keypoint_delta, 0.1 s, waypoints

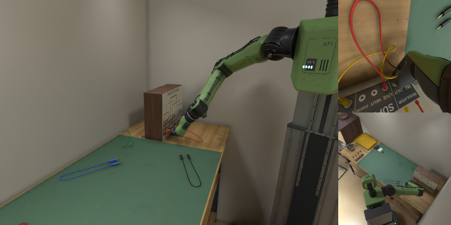R 21 428 1085, -63 34 70, -24 77 -59, 0, tips 19 44 123, 18 50 125, 6 45 65, -10 43 57. Base. Camera 478, 0 28 96, 100 -1 0

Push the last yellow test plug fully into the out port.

R498501498499493502497501497t496490501i498510500m500498508r500498506 B501500500
